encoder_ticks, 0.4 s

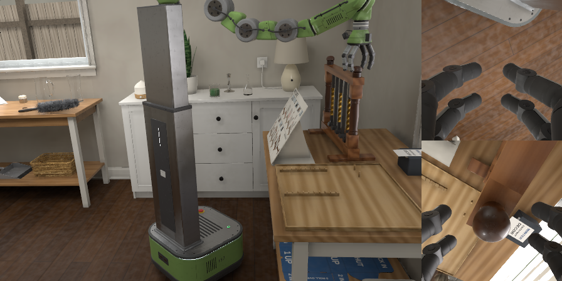R joints 62 54 22 39 114 155 65, 364 -727 1170, -1 1 -100, 98 -22 -1, 80, tips 18 -48 147, 18 48 147, -18 48 147, -18 -48 147. L joints 49 -9 -10 59 144 67 144, 75 287 607, -36 -2 -93, -88 -33 34, 20, tips 18 18 146, 18 -18 146, -18 -18 146, -18 18 146. Torso joints 847. Base. Camera -1099 -1551 1402, 60 74 -31, 77 -64 -5
2750,2664,2295,2492,3344,3806,2790,80,18,-48,147,18,48,147,-18,48,147,-18,-48,147,2603,1950,1932,2723,3687,2805,3691,20,18,18,146,18,-18,146,-18,-18,146,-18,18,146,847,0,0,2048

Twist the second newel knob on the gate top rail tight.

2789,2650,2459,2348,3374,3781,2782,80,18,-48,147,18,48,147,-18,48,147,-18,-48,147,2603,1953,1929,2722,3688,2802,3692,20,18,18,146,18,-18,146,-18,-19,147,-18,19,147,848,0,0,2048
